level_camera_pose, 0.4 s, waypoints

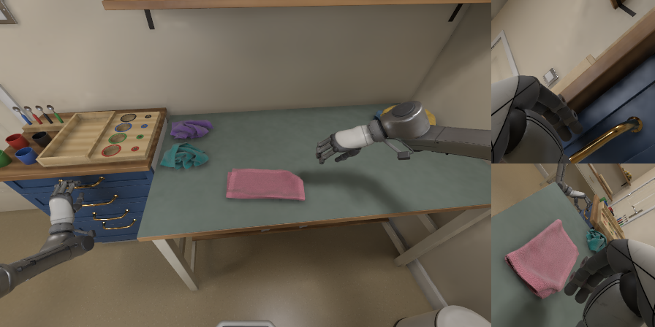R 286 490 491, -15 95 29, -99 -13 -7, 42, tips 14 21 134, 25 80 135, 7 80 135, -11 80 131. L -659 656 488, -23 32 92, 8 95 -31, 36, tips 14 -25 134, 25 -77 136, 7 -77 135, -11 -77 131. Base. Head 0 46. Camera 1392, 0 72 69, 100 0 0
R572622373485595529401487493042t500500500i500500500m500500500r500500500 L335664372477532592508595469036t500500500i500500500m500500500r500500500 B500500500 E500500

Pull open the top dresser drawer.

R572623373 L334666377477532592508595469036t500501500i501500499r500499500
